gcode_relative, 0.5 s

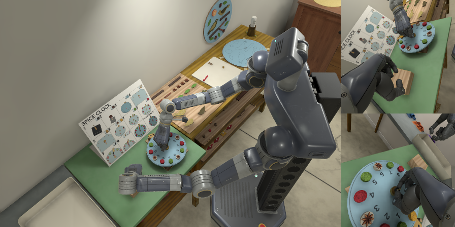R 528 -25 57, 0 1 -100, 25 97 1, 2, tips 17 35 106, 18 58 109, 6 45 63, -10 43 56, -21 42 51. L 615 219 158, 0 0 -100, -14 99 0, 9, tips 17 -30 106, 18 -64 108, 7 -44 74, -10 -40 66, -21 -39 60. Base. Camera 353 739 1296, 11 -62 -77, -99 -9 -7

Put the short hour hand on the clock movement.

T1 G91 G1 X0.0 Y-0.4 Z-11.1 A0.0 B0.0 C0.0 S0.0
T1 M100 (index) -1.1 -0.4 0.9
T2 G91 G1 X-0.5 Y-0.4 Z0.4 A0.0 B0.0 C0.0 S9.2
